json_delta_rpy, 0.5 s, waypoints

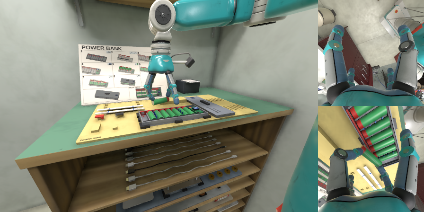R 419 -307 74, 0 0 -100, 10 100 0, 50, tips 0 -31 122, 76 0 122, 0 32 123, -75 0 122. L 387 289 432, 0 0 -100, 0 -100 0, 126, tips 0 73 123, 73 0 123, 0 -73 123, -73 0 123. Base. Head -41 21. Camera 148 -62 174, 70 -62 -35, -66 -75 0

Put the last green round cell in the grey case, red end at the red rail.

{"right": {"position": {"x": -2.2, "y": 47.2, "z": -1.3}, "rotation": {"roll": 0.0, "pitch": 0.2, "yaw": 47.1}, "grip": 0.28, "thumb": {"thumb_x": 0.0, "thumb_y": 7.3, "thumb_z": -2.2}, "index": {"index_x": -0.7, "index_y": 0.0, "index_z": 0.5}, "middle": {"middle_x": 0.0, "middle_y": -11.8, "middle_z": -3.4}, "ring": {"ring_x": -0.4, "ring_y": 0.0, "ring_z": -0.1}}, "left": {"position": {"x": 0.0, "y": 0.4, "z": -0.6}}, "head": {"pan": -0.1, "tilt": 0.0}}
